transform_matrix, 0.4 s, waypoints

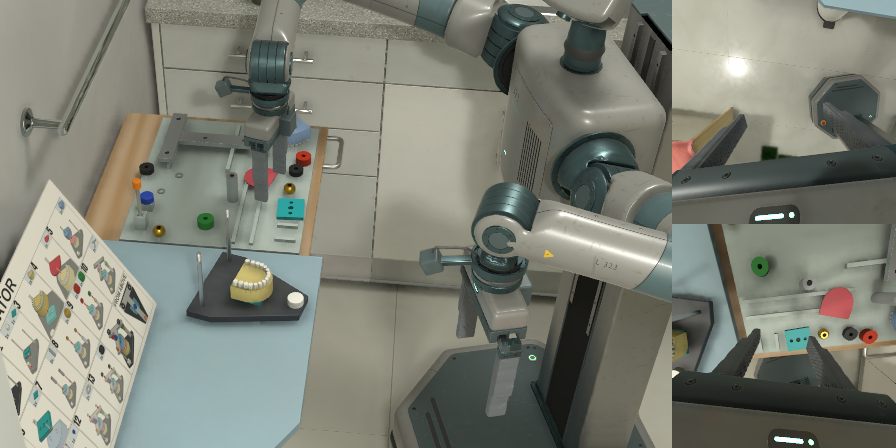R 543 -168 82, 0 0 -100, -51 -86 0, 78. L 355 487 254, 0 0 -100, 0 -100 0, 128. Base. Camera 757 1380 1319, -16 -74 -65, -98 19 3
right matrix: 0.861 -0.508 0.003 0.543 -0.508 -0.861 0.001 -0.168 0.002 -0.002 -1.000 0.082; gripper: 0.078
left matrix: 1.000 0.000 -0.002 0.355 0.000 -1.000 -0.003 0.487 -0.002 0.003 -1.000 0.254; gripper: 0.128
base: 0.000 0.000 0.000

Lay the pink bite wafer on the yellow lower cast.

right matrix: 0.854 -0.521 -0.003 0.538 -0.521 -0.854 -0.002 -0.276 -0.001 0.004 -1.000 0.034
left matrix: 1.000 0.000 -0.001 0.355 0.000 -1.000 -0.001 0.486 -0.001 0.001 -1.000 0.254
